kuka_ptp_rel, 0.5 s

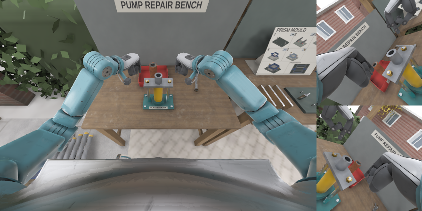R joints 45 33 -43 113 29 -62 28, 545 -96 288, 34 17 -93, 82 43 38, 0, tips 21 44 80, 17 48 125, 6 44 75. L joints 37 24 -31 113 28 -67 16, 546 98 286, 33 -18 -93, -82 43 -38, 0, tips 21 -44 80, 17 -48 125, 6 -44 74. Torso joints 389. Base. Head 0 58. Camera 111 1 651, 53 0 -85, 0 -100 0

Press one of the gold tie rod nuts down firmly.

R: PTP_REL {A1 -3.77, A2 -0.42, A3 -1.00, A4 -1.60, A5 -3.45, A6 4.07, A7 -0.05}
L: PTP_REL {A1 -0.08, A2 0.11, A3 0.08, A4 0.11, A5 0.09, A6 0.03, A7 -0.01}
